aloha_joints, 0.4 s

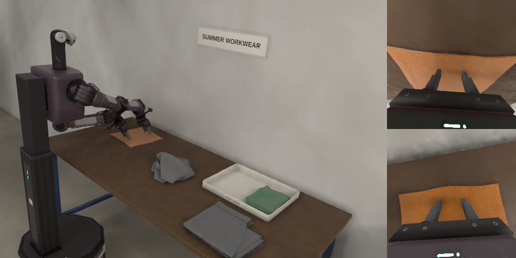R joints 62 -12 -57 20 -34 -48 84, 702 25 824, 43 -4 -90, -8 -100 0, 50. L joints 7 -8 -32 92 51 -71 -25, 527 42 824, 44 -3 -90, 8 100 0, 50. Torso joints 761. Base. Camera -769 -1724 1757, 70 62 -36, 68 -73 8
[0.114, -0.134, -0.554, 1.604, 0.890, -1.236, -0.438, 0.46, 1.089, -0.217, -0.993, 0.352, -0.602, -0.829, 1.474, 0.46, 0.761, 0.000, 0.000, 0.000]

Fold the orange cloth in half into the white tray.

[0.111, -0.141, -0.546, 1.597, 0.879, -1.228, -0.435, 0.37, 1.084, -0.215, -0.993, 0.352, -0.596, -0.820, 1.471, 0.37, 0.761, 0.000, 0.000, 0.000]
